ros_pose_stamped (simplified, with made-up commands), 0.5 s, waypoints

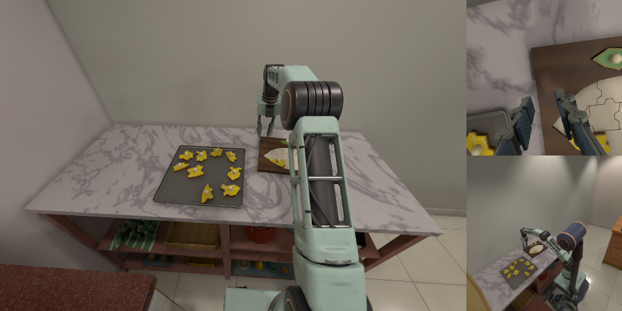R 705 35 103, 13 -1 -99, 4 -100 1, 32. Base. Camera 3 140 583, 74 5 -67, 6 -100 0
pose: {position: {x: 0.7051, y: 0.0354, z: 0.1031}, orientation: {x: 0.998, y: 0.021, z: 0.065, w: 0.004}}
gripper: {position: 0.0320}
base: {forward: 0.0000, left: 0.0000, turn_left: 0.000}

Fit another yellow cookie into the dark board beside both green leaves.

pose: {position: {x: 0.6551, y: 0.2104, z: 0.1029}, orientation: {x: 0.969, y: -0.244, z: 0.028, w: 0.008}}
base: {forward: 0.0000, left: 0.0001, turn_left: 0.000}
